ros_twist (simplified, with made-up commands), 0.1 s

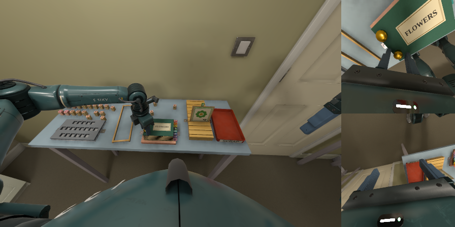R 293 -381 1147, 0 0 -100, 0 100 0, 110. L 431 141 922, -1 1 -100, -76 -65 0, 38. Base. Head 3 46. Camera 110 4 1370, 70 3 -72, 5 -100 0

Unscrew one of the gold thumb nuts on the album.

right_twist: {linear: {x: 0.000, y: 0.000, z: 0.000}, angular: {x: 0.00, y: 0.00, z: 0.00}}
right_gripper: {position: 0.110}
left_twist: {linear: {x: 0.000, y: 0.000, z: 0.010}, angular: {x: 0.00, y: 0.00, z: -0.26}}
left_gripper: {position: 0.018}
cmd_vel: {linear: {x: 0.000, y: 0.000}, angular: {z: 0.00}}
head: {pan: 0.00, tilt: 0.00}
